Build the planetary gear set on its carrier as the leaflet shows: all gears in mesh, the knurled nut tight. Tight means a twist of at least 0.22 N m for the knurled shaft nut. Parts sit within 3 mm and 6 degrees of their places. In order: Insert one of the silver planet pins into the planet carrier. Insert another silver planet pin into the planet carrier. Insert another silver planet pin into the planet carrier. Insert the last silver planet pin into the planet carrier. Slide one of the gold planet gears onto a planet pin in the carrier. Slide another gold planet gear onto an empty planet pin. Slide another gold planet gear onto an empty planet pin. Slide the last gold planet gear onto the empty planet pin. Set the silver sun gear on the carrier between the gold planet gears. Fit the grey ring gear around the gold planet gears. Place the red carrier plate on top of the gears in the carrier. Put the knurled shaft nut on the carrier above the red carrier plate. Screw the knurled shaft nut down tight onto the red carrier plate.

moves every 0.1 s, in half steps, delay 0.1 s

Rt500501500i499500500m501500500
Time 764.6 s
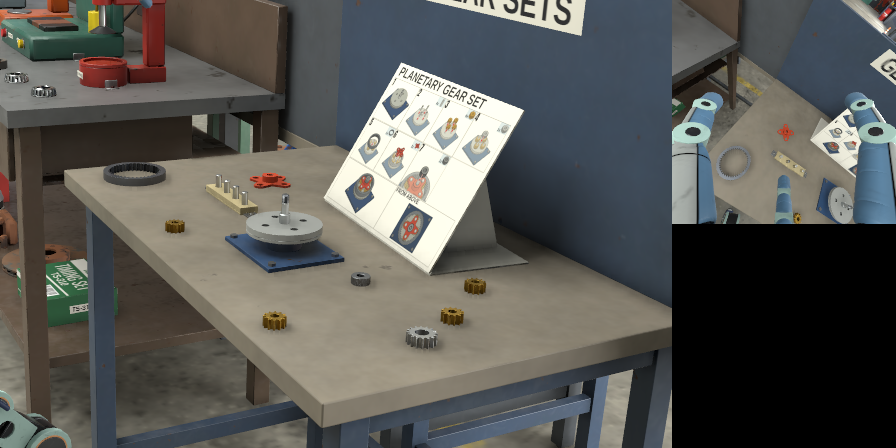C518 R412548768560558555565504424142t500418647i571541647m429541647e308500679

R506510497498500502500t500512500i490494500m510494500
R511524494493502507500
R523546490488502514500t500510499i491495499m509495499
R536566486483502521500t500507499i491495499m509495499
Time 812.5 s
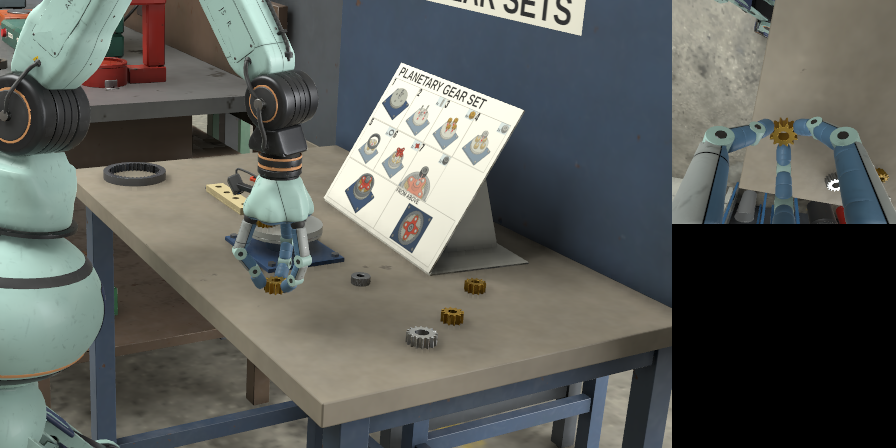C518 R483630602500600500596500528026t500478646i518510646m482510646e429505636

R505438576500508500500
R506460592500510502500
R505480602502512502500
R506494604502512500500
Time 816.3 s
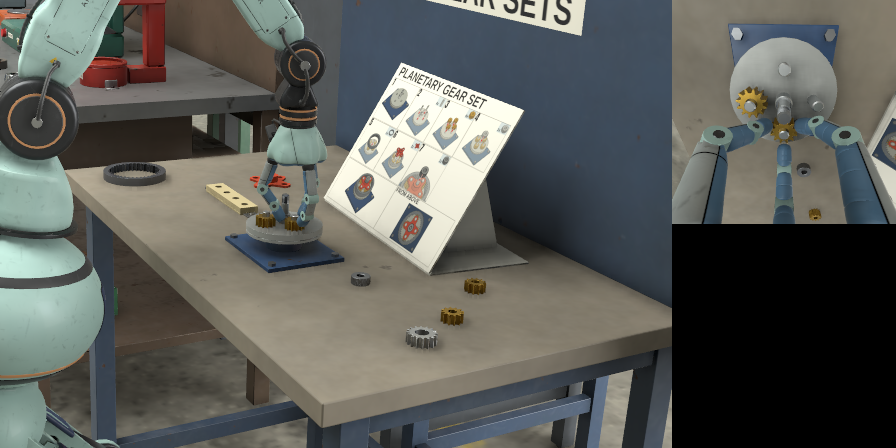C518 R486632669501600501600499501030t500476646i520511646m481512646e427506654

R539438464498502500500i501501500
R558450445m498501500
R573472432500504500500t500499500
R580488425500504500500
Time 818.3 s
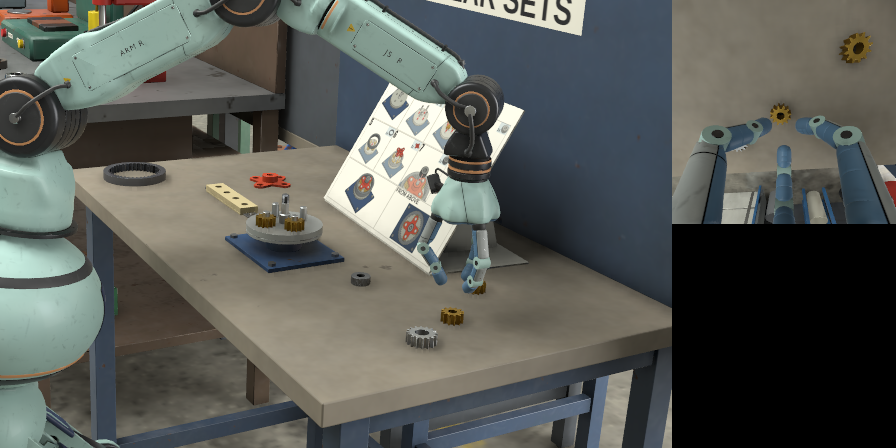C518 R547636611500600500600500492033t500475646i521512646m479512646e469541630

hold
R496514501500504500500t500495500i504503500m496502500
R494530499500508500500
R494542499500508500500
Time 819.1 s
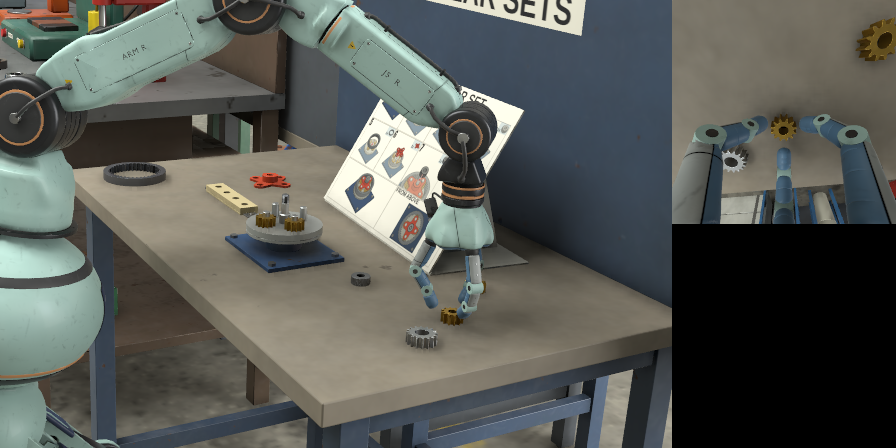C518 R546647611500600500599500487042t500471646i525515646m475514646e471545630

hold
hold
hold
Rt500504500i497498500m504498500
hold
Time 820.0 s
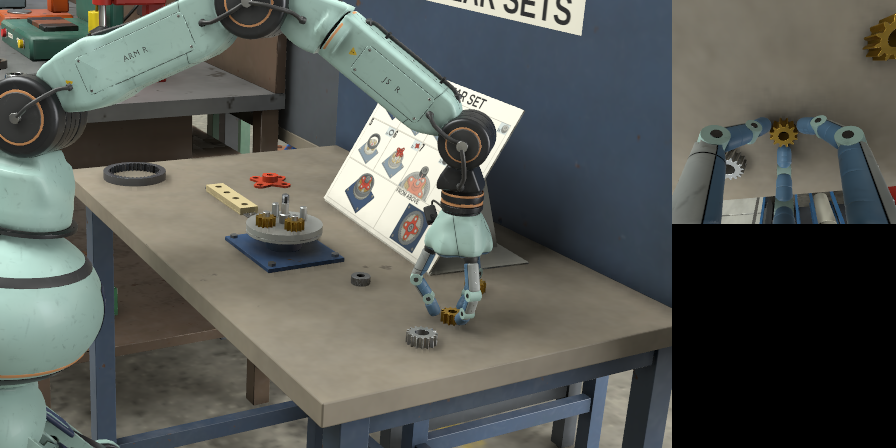C518 R546648611500600500599500487032t500476646i521512646m479512646e472545630

Rt500504500i497498500m504498500
Rt500499500i499500500m501499500
Rt500503498i494497497m506496497
Rt500508496i489494494m511493494
Rt500511496i487492494m514492493
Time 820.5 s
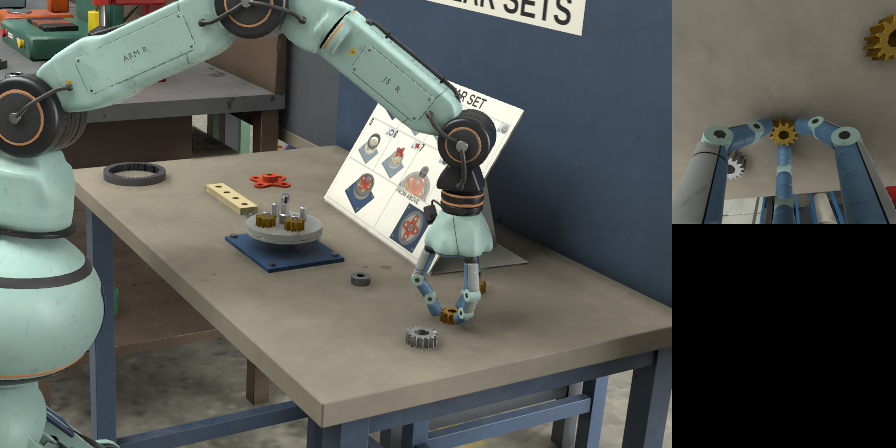C518 R546648611500600500599500487027t500478646i519511646m481510646e472545630

hold
R500490500
R500474500i488494495
R500450500t500509496
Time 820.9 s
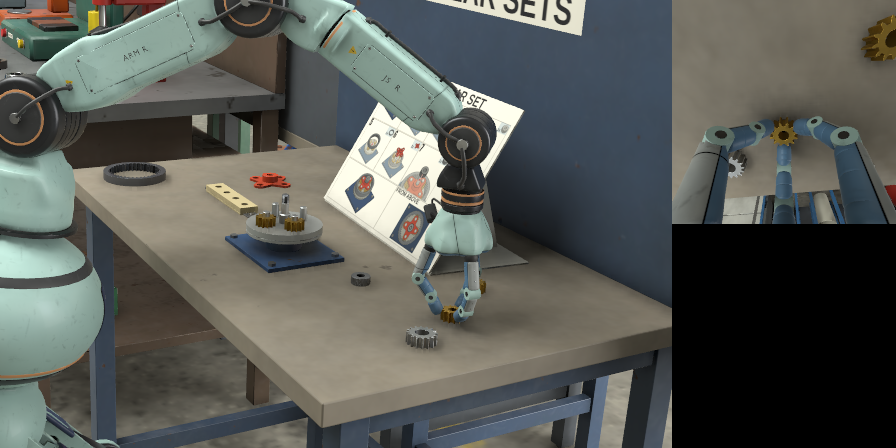C518 R546647611500600500599500487026t500478646i518510646m482510646e471545630

R498428502
R492414511500502500500
R481408523500504500500
R467418539500506502500
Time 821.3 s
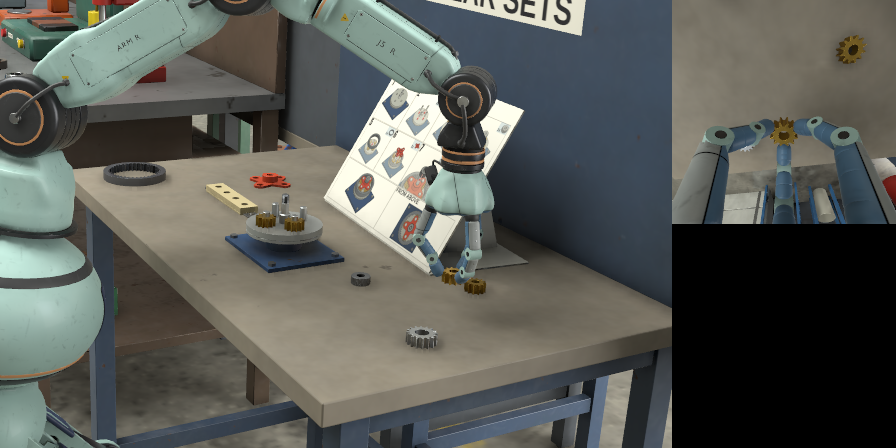C518 R544628614501600500599499486026t500479646i518511646m482510646e465534632

R454436556502508502500
R446456569502510502500
R439476576500512500500
R437492578500512500500
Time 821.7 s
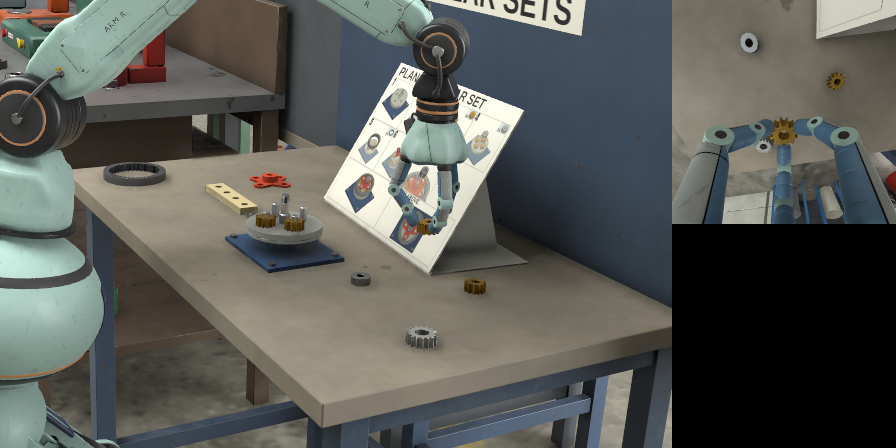C518 R533618628501600500598499478026t500479646i518511646m482510646e453521640

R433498581500512502500
R435500579500514502500
R435500579500514502500
R435498581502512502500
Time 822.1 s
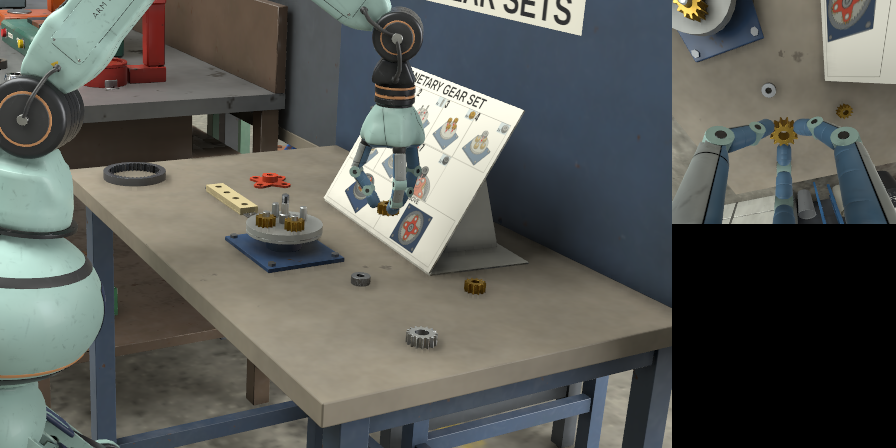C518 R518618645501600499595499469026t500479646i518511646m482510646e442513647

R437498580502512502500
R435500579500512500500
R435500579500512500500
R435502581502512502500
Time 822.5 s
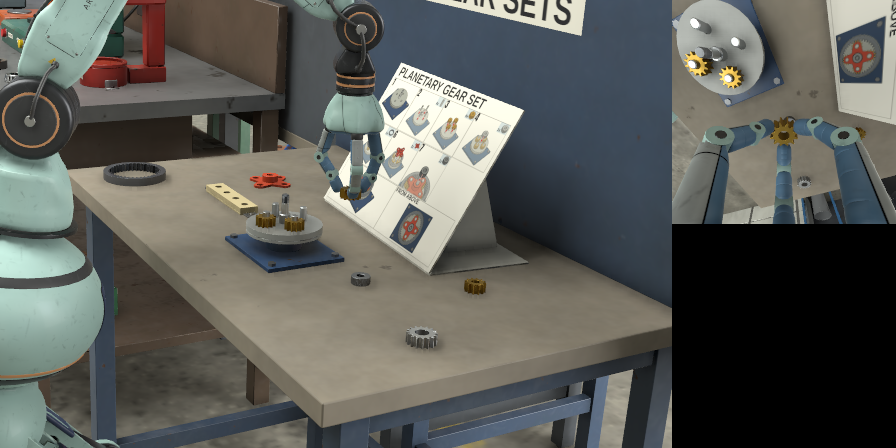C518 R504618662501600499592499460026t500479646i518511646m482510646e432507653

R437506578502512502500
R440518574502512502500
R447534565500510502500
R464540546500506500500
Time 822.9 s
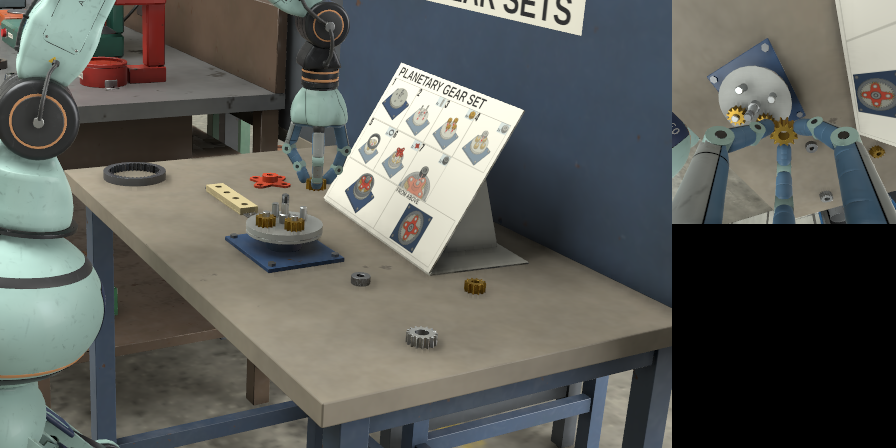C518 R491622678500600499588499452026t500479646i518511646m482510646e427506656

R485538520
R497528505
R500512500502500502500
hold
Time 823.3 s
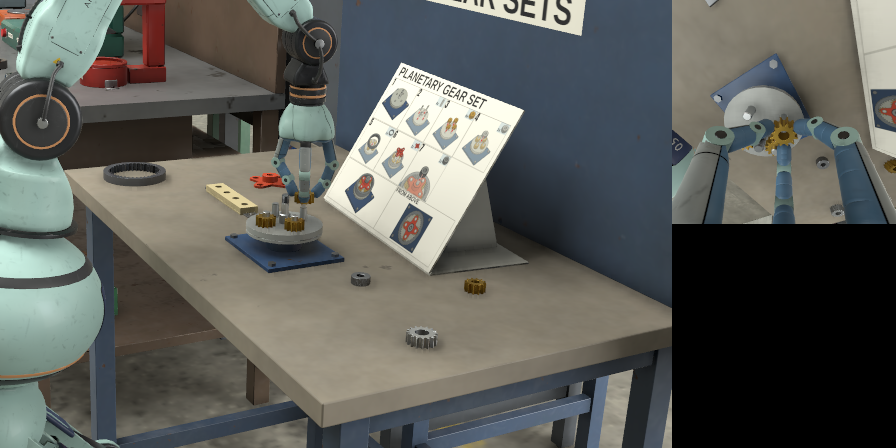C518 R489628681500600500587499451026t500479646i518511646m482510646e428507658

hold
hold
R500504498500502500500
R499510496500504500500
R500512498
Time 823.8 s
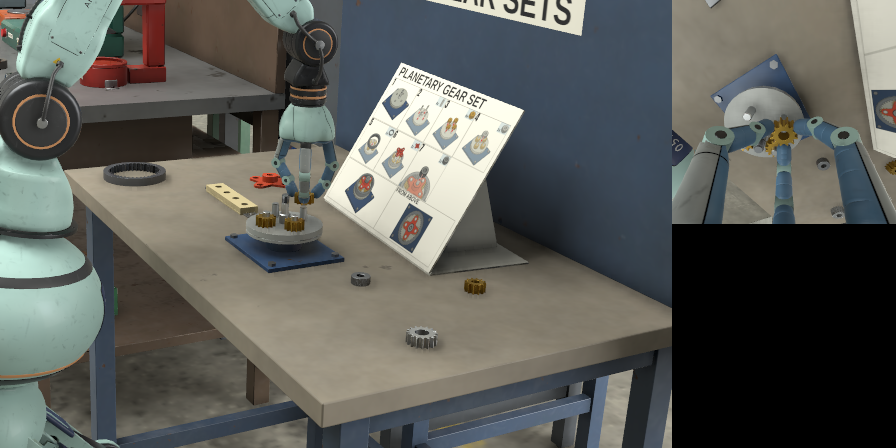C518 R489628681500600500587500451026t500479646i518511646m482510646e429507658

R500512500
R500516500
R500522500
R500522500
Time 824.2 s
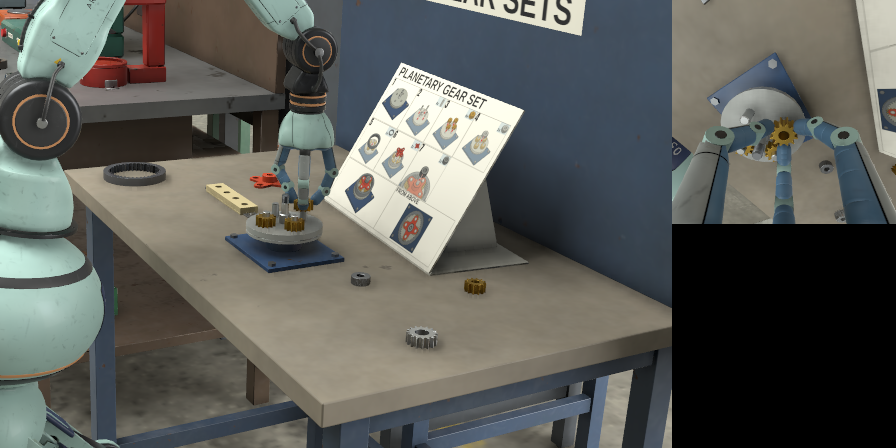C518 R489632681500600500586500450026t500479646i518511646m482510646e432509659

R500520500
R500512500
hold
hold
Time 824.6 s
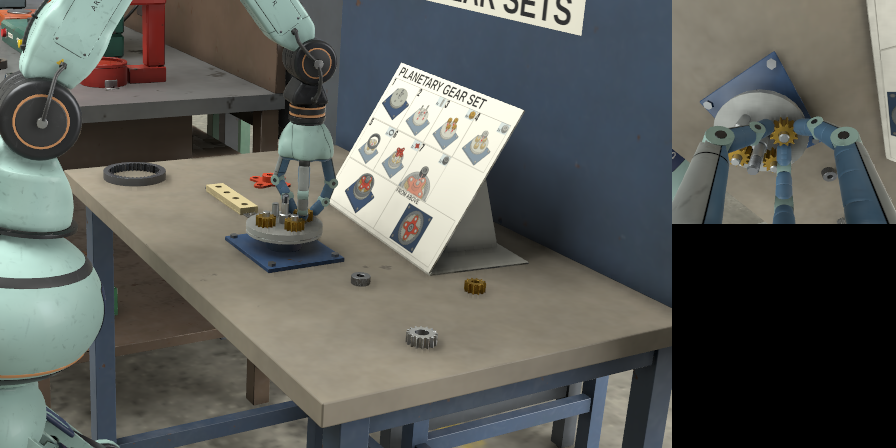C518 R489636681500600500587500450026t500479646i518511646m482510646e433510660

Rt500507498i491495496m509495496
R500498500t500502499i497498499m503498499
R500494500t500499500i501501500m499501500
R500492500
R500482500
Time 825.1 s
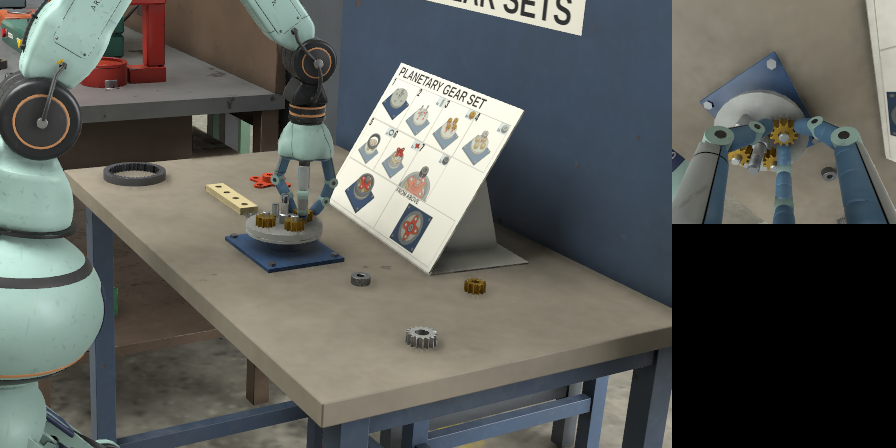C518 R489635681500600500587500450029t500477646i520511646m481511646e433509659

R504468497
R522450487500492500500i501500500m499500500
R545440475500484500500t500499500
R567450464500478500500m498501500
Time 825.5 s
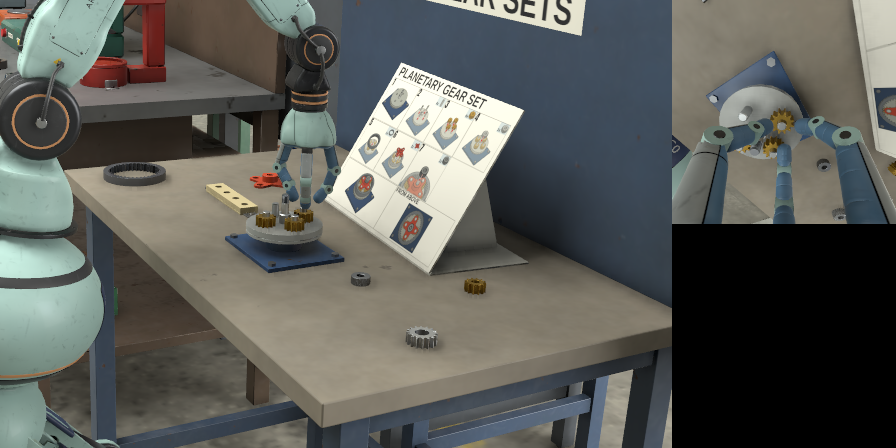C518 R492626679500600500589500454029t500477646i520511646m480511646e430507657

R584470455498472500500i501501500
R594488450498468500500t500499501
R595496447500468500500
R593500448500468500500
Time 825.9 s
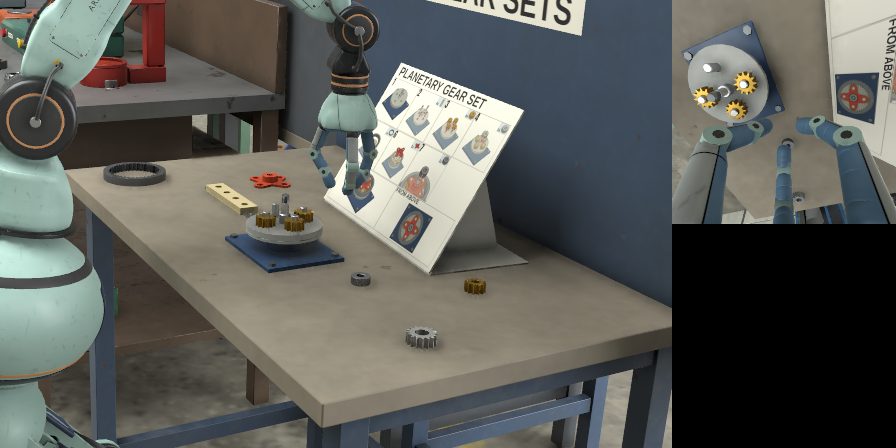C518 R511620669500600500596500474032t500476646i521512646m479512646e440513655

R593500448498468498500
R593502448498468498500
R594502450500468498500
R596500449500468498500
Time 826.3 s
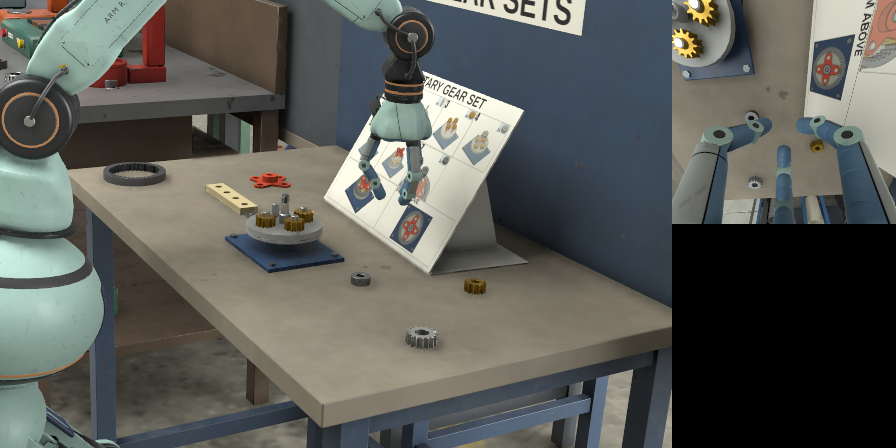C518 R531620658499600500600501498033t500476647i521512646m479512646e454523651

R593502448500468498500
R591512448500468498500
R586524453500470498500
R564550466500478498500
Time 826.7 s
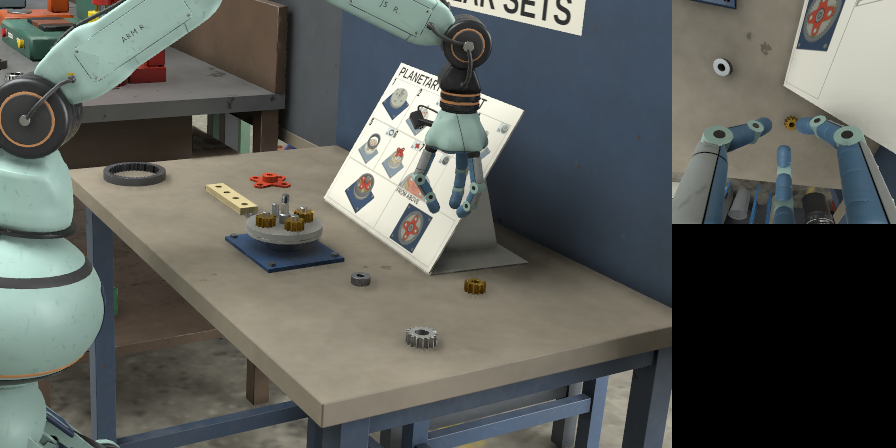C518 R549621648500600500598500519033t500476647i521512646m479512646e466535647

R539570480500488498500
R519564491500494498500
R506546499
R500524500
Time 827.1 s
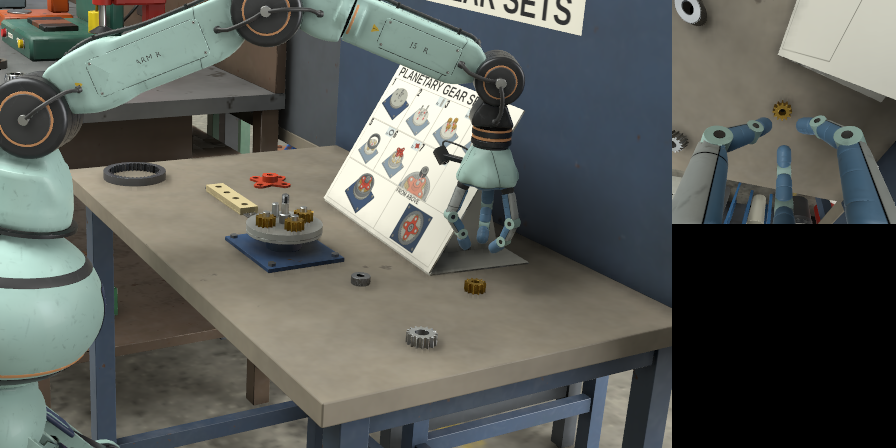C518 R559634642500600500595500531033t500476647i521512646m479512646e475551643

hold
hold
hold
R498502502500494500500t500495500i504502501m496502501
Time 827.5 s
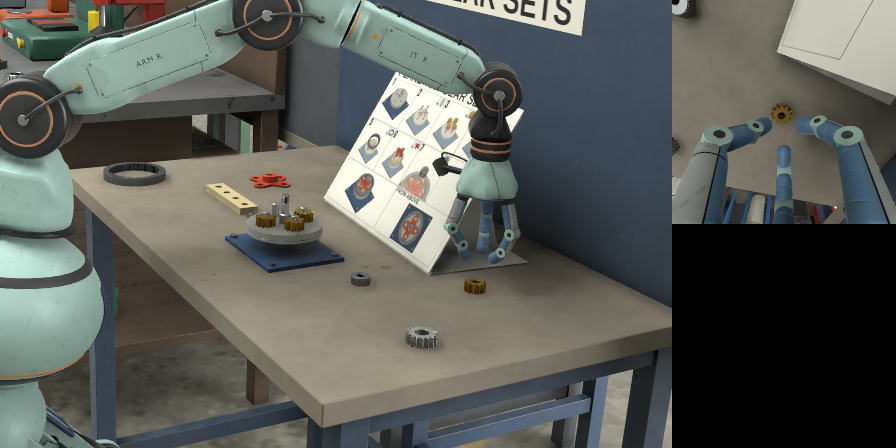C518 R559636642500600500595500530033t500476647i521512646m479512646e475550643

R498508500500486500500
R498514500500478500500m497502500
R496520501500474500500
R496532501500476500500
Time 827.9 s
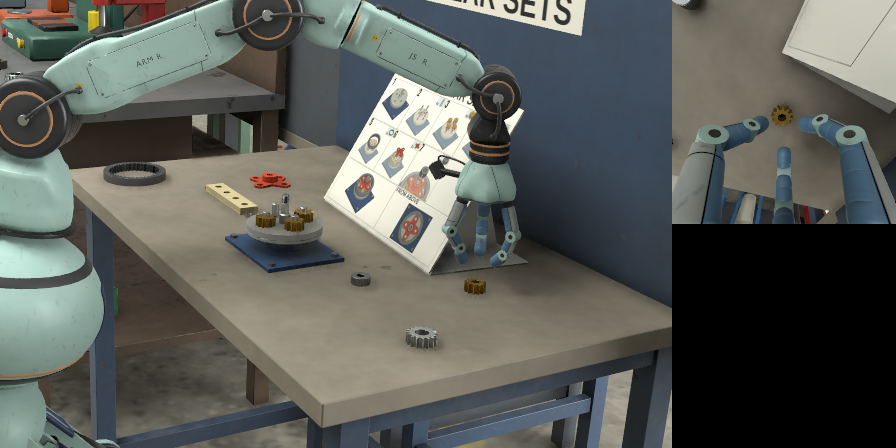C518 R558638642500600500592500540041t500471647i524514647m476514647e475551644

R496540501498484500500
R500538500498492500500
R500532500
R500518498
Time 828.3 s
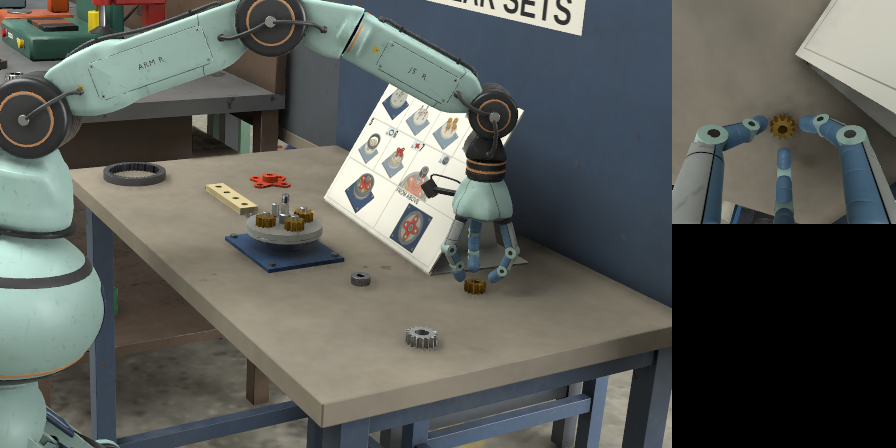C518 R558646642500600500586500551042t500471647i525514647m475514646e477554644

hold
R500500500
hold
hold
R500502500
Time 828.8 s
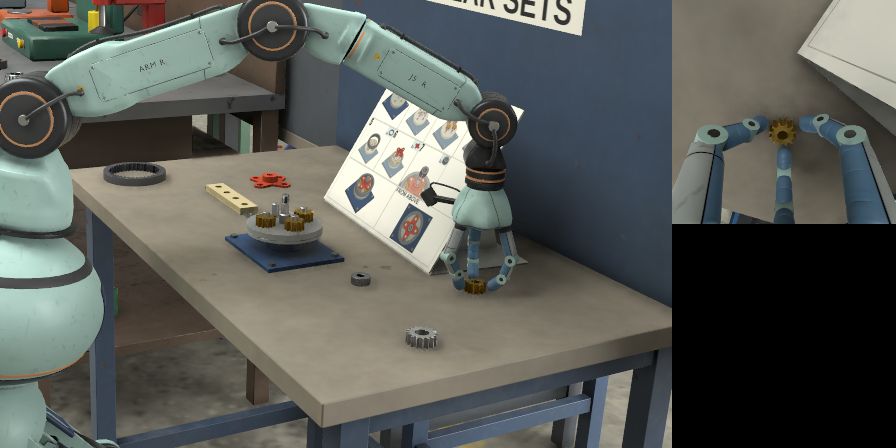C518 R558648642500600500586500551042t500471647i525514647m475514646e477554644

R500504500
hold
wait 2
Rt500506500i495497500m504498501
hold
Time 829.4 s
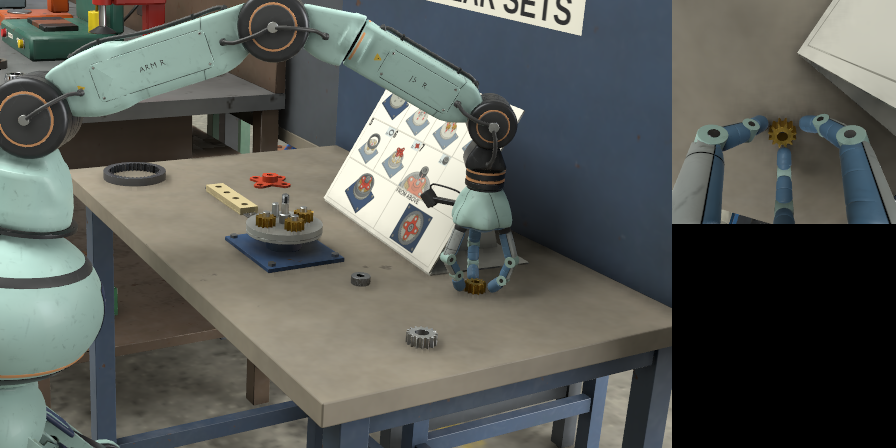C518 R558648642500600500586500551041t500471647i525514647m475514646e477555644

Rt500506500i495497500m504497500
Rt500506500i495497500m505497500
Rt500506500i495497500m505497500
Rt500502499i498499499m502499499
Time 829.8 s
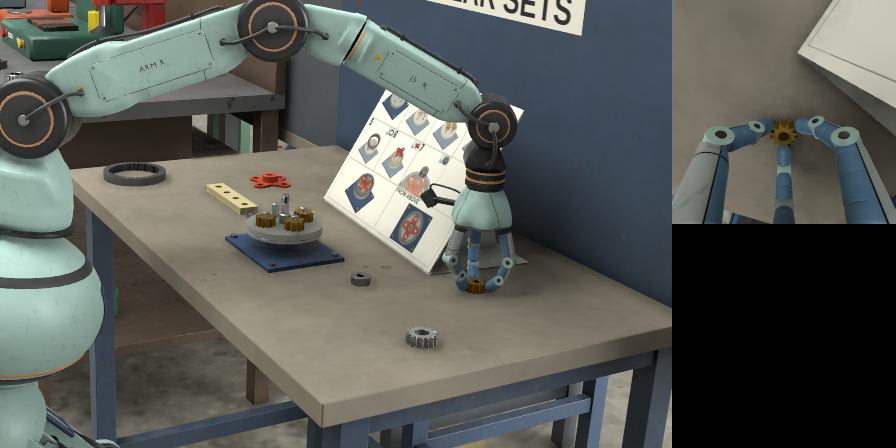C518 R558648642500600500586500551029t500478647i519511647m480512647e477555644

Rt500505497i493496496m506496496
Rt500509496i488493494m512493494
Rt500512495i485491492m515491493
Rm514492494
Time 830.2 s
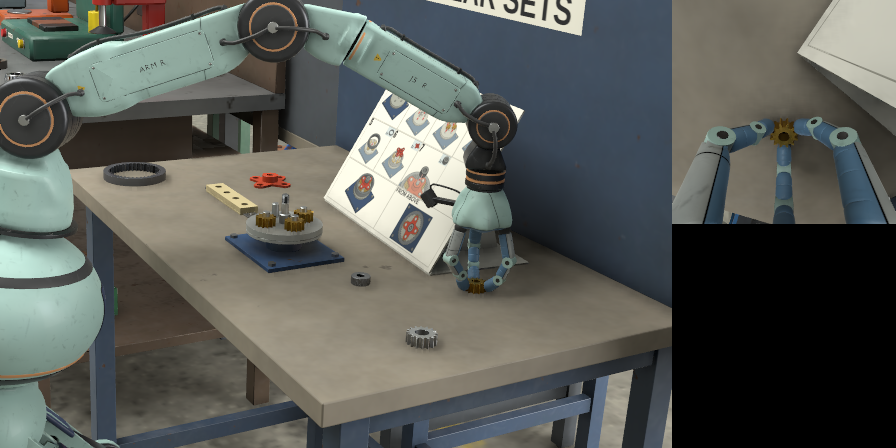C518 R558648642500600500586500551026t500479647i518511647m481511646e477555644

R500490500
R500472500t500509496i488493494m511494495
R500446500t500508497i490494496m509495496
R500420500
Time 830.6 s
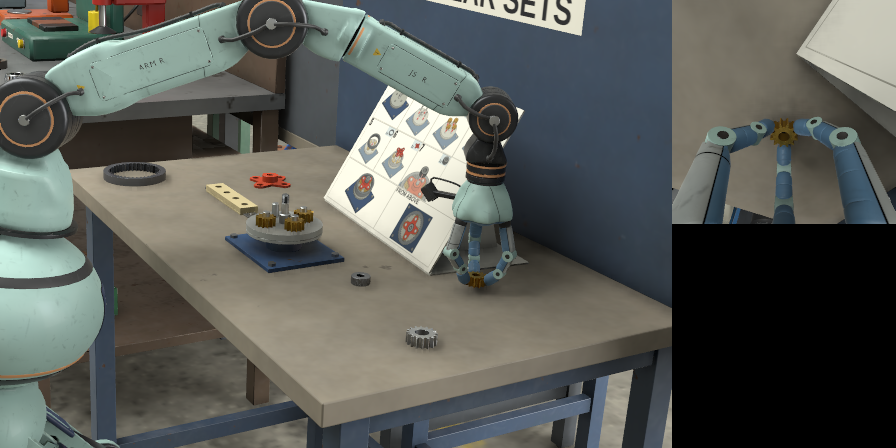C518 R558642642500600500586500551026t500479647i518511647m481511646e476552644

R496404501500498500500t500509496i489493494m510494495
R490396503t500510495i487492493m511493494
R472410514500496500500t500511495i486491493m513492494
R446440528500490500500
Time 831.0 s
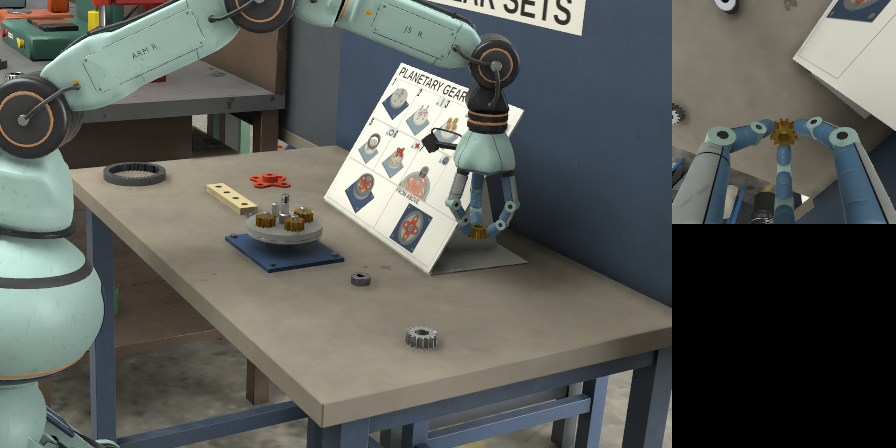C518 R556624643501600500585500552026t500479646i518510646m481511646e472545644

R423468542500486502500m513493494
R410486548500484502500
R406498549500482502500
R404500549500482502500
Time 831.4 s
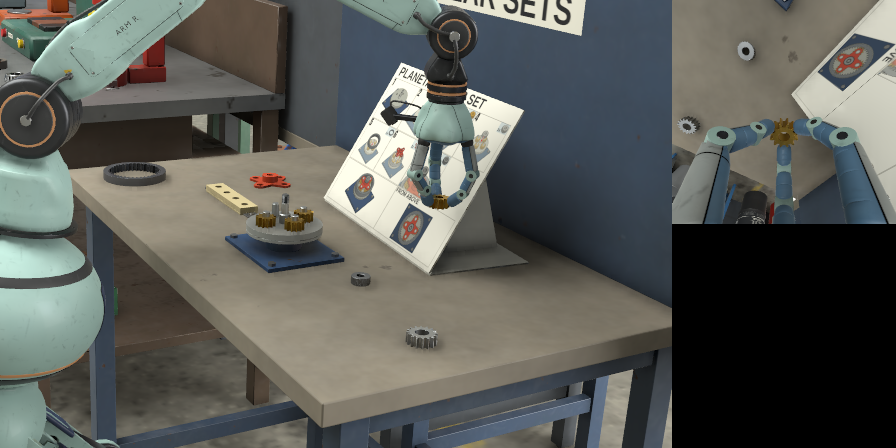C518 R537618653501600500578500562026t500479646i518510646m481511646e455524650

R404498551500482502500
R404498551500482502500
R406500549500482502500
R406500549500482502500
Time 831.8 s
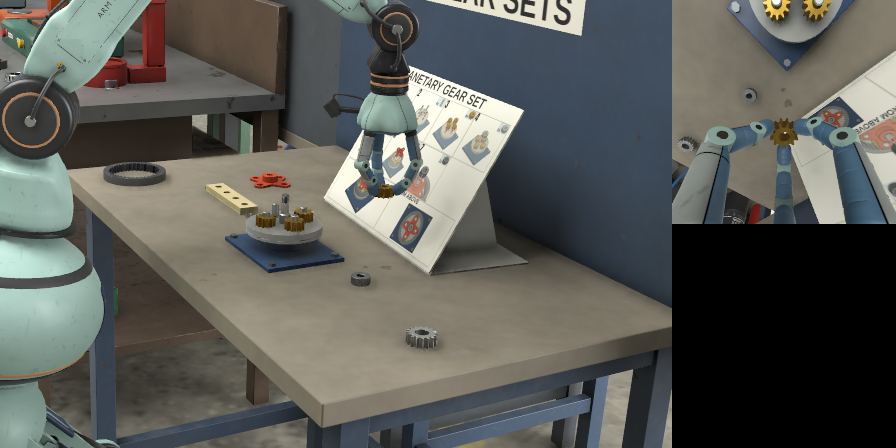C518 R516618664501600500569500573026t500479646i518510646m482511646e440513654

R406500550500482502500
R406498550500484502500
R404500549500484502500
R404506549500482502500
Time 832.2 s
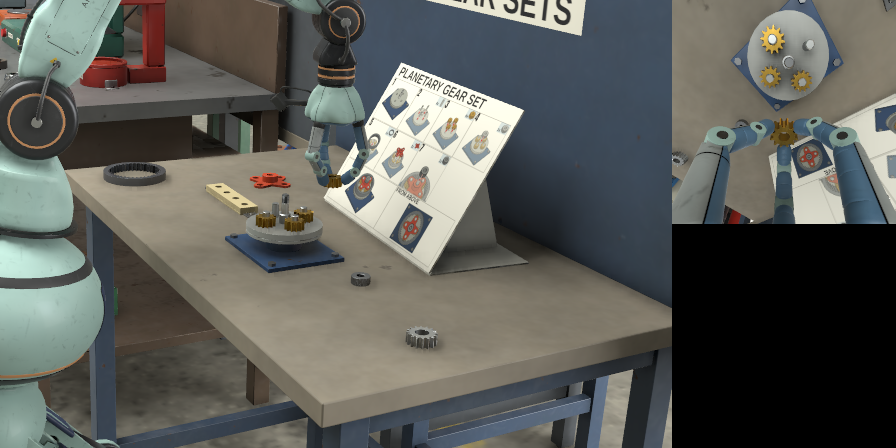C518 R497618674501600499560500580026t500479646i518510646m482511646e430507655

R412516548500482502500
R421532542502486502500
R444540529502490502500
R472540514
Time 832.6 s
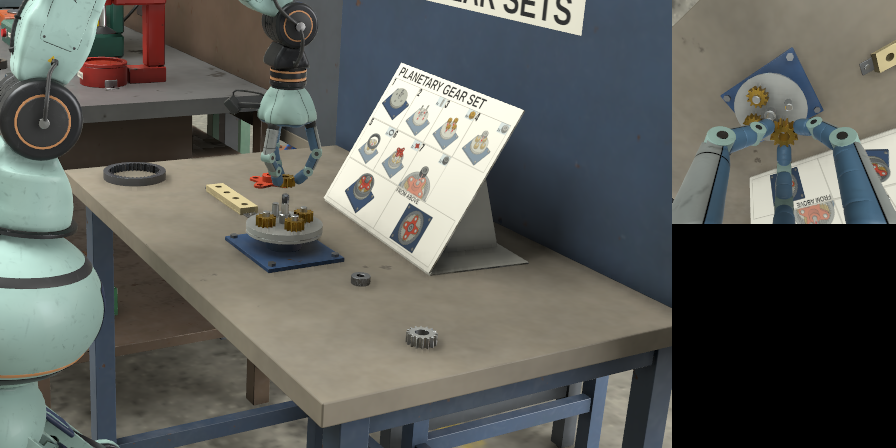C518 R479623683500600500550500586026t500479646i518510646m482511646e420503655

R493530505500498500500
Rt500509496i489492494m510493495
Rt500508497i490492495m509494496
Ri491493495m508495496
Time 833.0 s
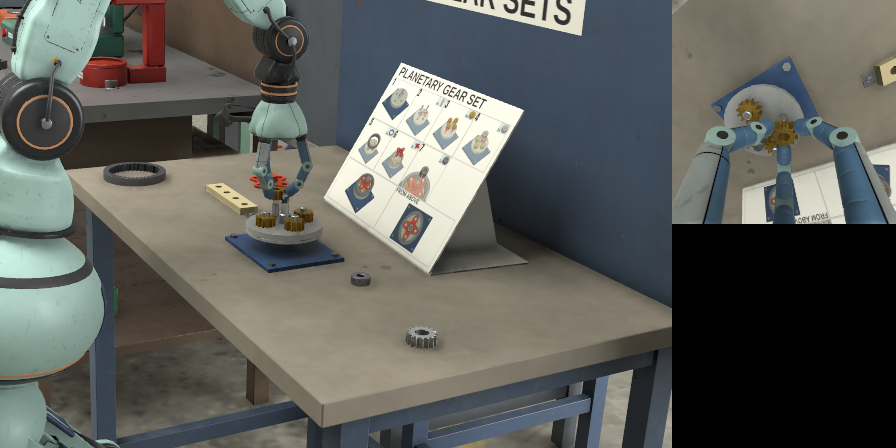C518 R477628684501600500549500587026t500479646i518510646m481511646e422504657

Rt500509497i489492495m510494496
R500504500t500511495i487491493m512493494
R498508498500502502500t500512495i486491493
R498512498
